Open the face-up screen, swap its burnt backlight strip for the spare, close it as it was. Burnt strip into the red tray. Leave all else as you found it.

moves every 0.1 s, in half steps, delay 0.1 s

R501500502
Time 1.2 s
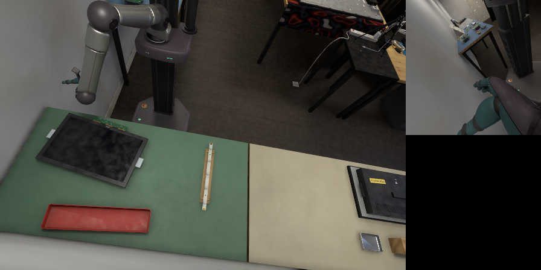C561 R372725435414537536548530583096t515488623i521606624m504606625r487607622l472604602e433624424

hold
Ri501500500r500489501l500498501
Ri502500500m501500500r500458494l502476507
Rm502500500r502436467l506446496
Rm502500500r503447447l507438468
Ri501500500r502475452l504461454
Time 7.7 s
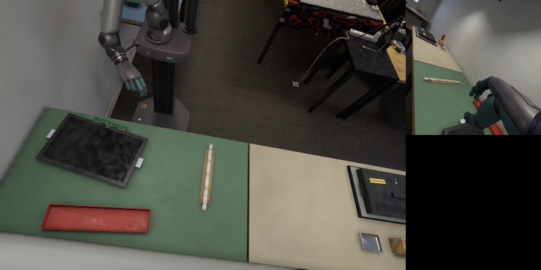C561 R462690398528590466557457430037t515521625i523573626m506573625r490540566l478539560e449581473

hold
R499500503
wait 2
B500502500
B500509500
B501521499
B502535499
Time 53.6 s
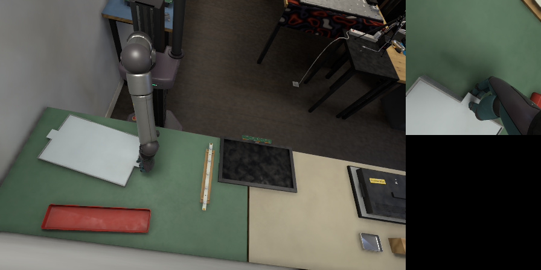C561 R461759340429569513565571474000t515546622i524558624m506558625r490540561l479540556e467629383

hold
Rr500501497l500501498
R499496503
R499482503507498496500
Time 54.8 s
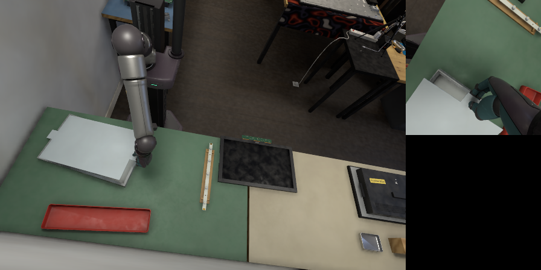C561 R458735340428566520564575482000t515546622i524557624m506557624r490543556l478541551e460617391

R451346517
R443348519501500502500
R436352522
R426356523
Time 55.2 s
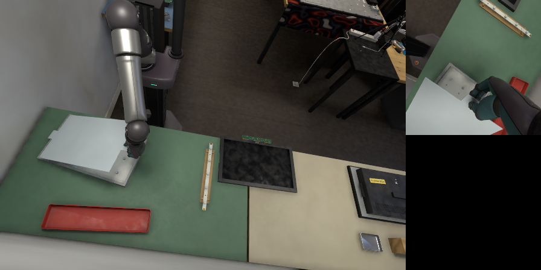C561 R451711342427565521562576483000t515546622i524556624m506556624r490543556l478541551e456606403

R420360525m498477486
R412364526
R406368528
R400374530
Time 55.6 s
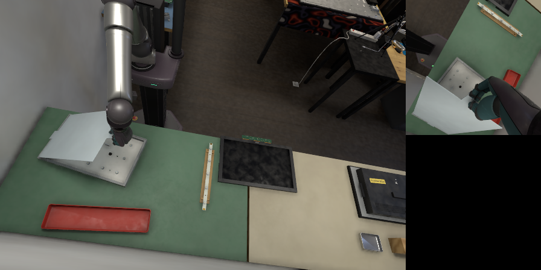C561 R440690345427565520562576483000t516545622i524555624m506555623r490543556l478541551e452598416

R397378533
R395380534
R401378532t508544467i495479489m498479487
R426376523
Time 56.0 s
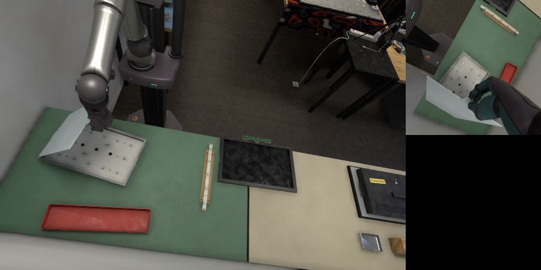C561 R424672350427565520563576483000t516544623i524554624m507555623r490543556l478541551e449594425

R455378515
R480396509
R493418504
R497448503t509546465i496481490
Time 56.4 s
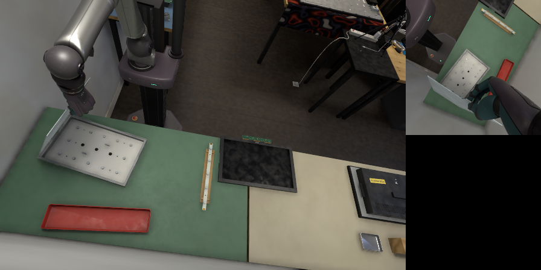C561 R415654352427565520563576482000t515543623i523553623m506555623r490543556l478541551e448592430

hold
hold
hold
hold
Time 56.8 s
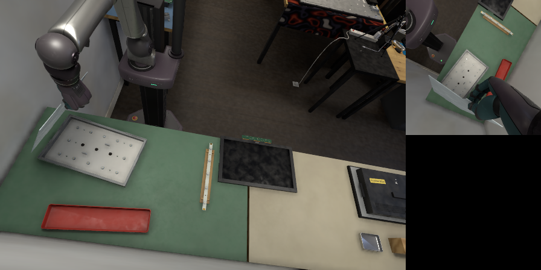C561 R415647352427565521563576482000t515543623i522554623m506555623r490543556l478541551e448592430

R516498503501492504500
R533498504501482504500
R556500504501470504500
R574500506501460502500
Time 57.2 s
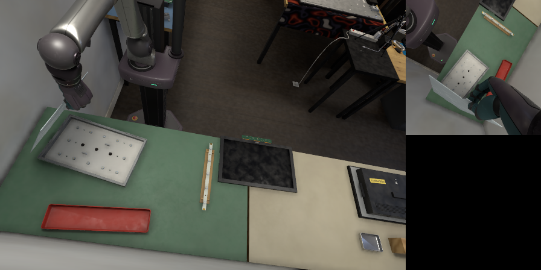C561 R416647352426565519563576485000t515543623i522554623m506555623r490543556l478541551e448592431

R587500506499454503500
R595500506499448503500
R597500507501446502500
R599500506500446500500
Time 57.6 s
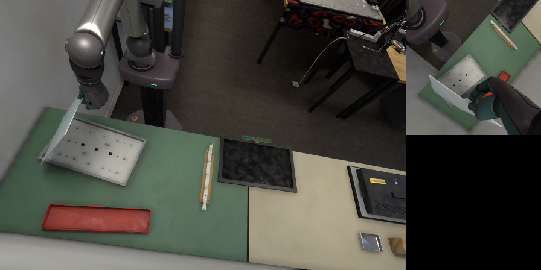C561 R428648352423564502564577499000t515543623i522554623m506555623r490543556l478541551e451591436

R599500504500446500500
R599502504500446500500
R597502505501444502500
R597500505501446502500
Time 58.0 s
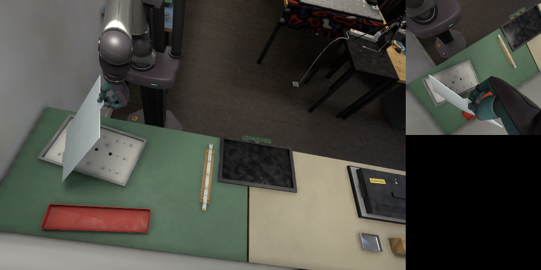C561 R444648351426565480562576517000t515543623i522554623m506555623r490543556l478541551e453590440

R597500507499444503500
R595500506498446501500t508545465m499480488
R595500506498444501500
R595500506500446500500
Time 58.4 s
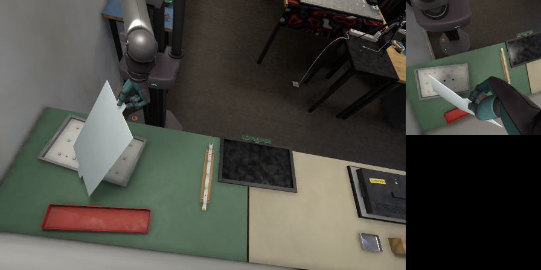C561 R459648351435564460554577534000t515543623i522554623m506555623r490543556l478541551e454589443

R595500506498444501500
R594500504498446501500
R594500504498446501500
R592500504498446501500
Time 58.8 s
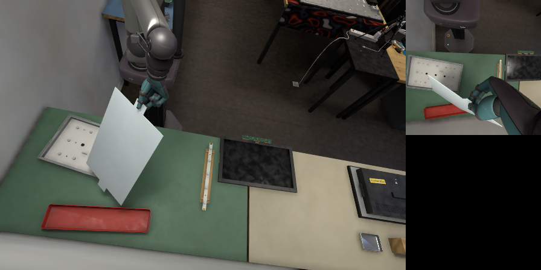C561 R474649350449565443542576549000t515543623i522554623m506555623r490543556l478541551e455589444

R594500502498444501500
R592500503498444501500
R592500503498444501500
R589504501498446501500
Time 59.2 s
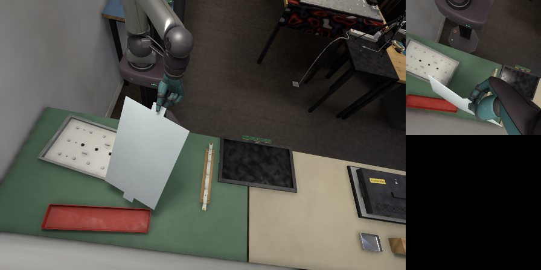C561 R491649350470565430525576560000t515543623i522554623m506555623r490543556l478541551e456589441

R579524503497452499500
R565546503497460499500
R542570505
R523584513498486501500
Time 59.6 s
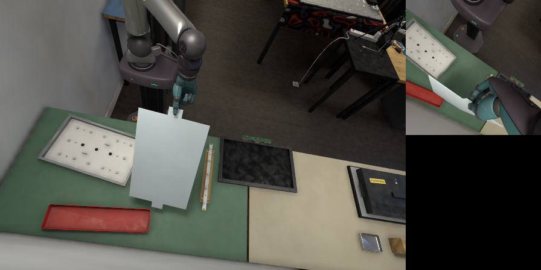C561 R503652349487565425511576564000t515543623i522554623m506555623r490543556l478541551e457590439

R512594534
R508598561
R508600590
R509602607t508546465m499481489
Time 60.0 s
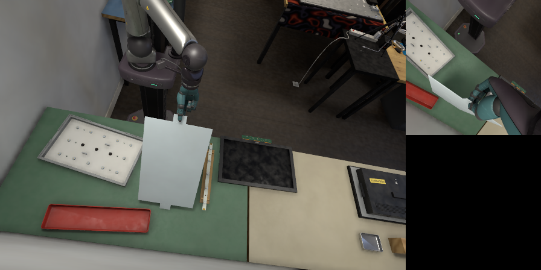C561 R507666352491565424507576564000t515543623i522554623m506555623r490543556l478541551e457590438

R509606613
R508610611
R509616607
R508622603
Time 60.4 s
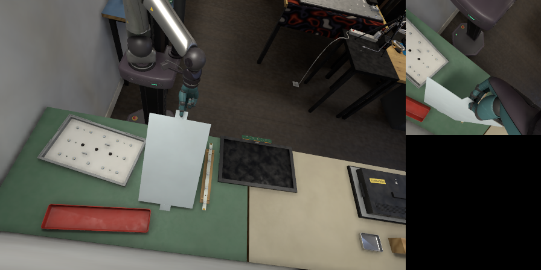C561 R509682368491564423507577563000t514544623i522554624m506555623r490543556l478541551e457589443

R507626595
R508630590
R507634582
R505638576t508543466i497479488m499480488
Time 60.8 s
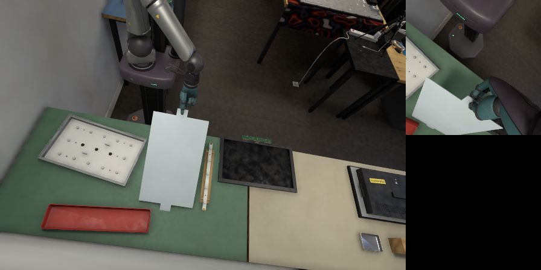C561 R510701383491563423507577563000t514545622i522555624m506555623r490543556l478541551e460590440

R504640568
R504642562e606544428
R504640554504500499500t507542468i496478489m499479487e620554436
R501636546506500498500e629562450
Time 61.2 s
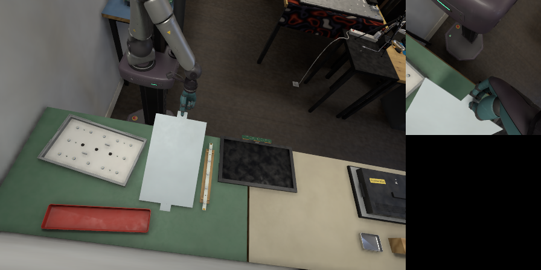C561 R511722393491563423507577563000t514546622i524556624m505556624r490543556l478541551e471594428

R500628536
R498618530508500499500t507541469i496476487m498477486
R499604522508500499500
R498594518508500499500
